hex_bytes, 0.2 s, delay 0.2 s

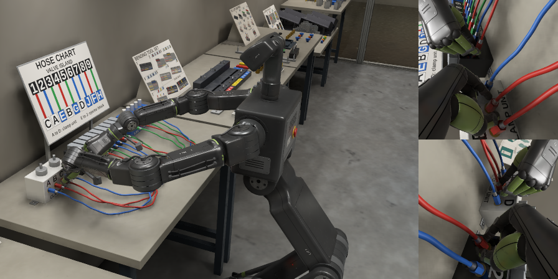R -420 904 1656, -58 78 25, -44 -3 -90, 3, tips 13 34 124, 18 58 125, 6 45 63, -10 43 56, -22 42 51. L -471 904 1518, -58 79 18, -25 4 -97, 11, tips 15 -28 124, 15 -65 125, 7 -44 66, -10 -42 59, -22 -40 53. Base. Camera 1804, 2 43 90, 100 -5 0

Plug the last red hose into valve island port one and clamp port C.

8238047E67DF8257FBDBC8227CF7F97EE8288028017F98488037E384E7F87FA8218037FE7FA800800800E1D8008008008008008008018078168008018127FA7FF80E800800800
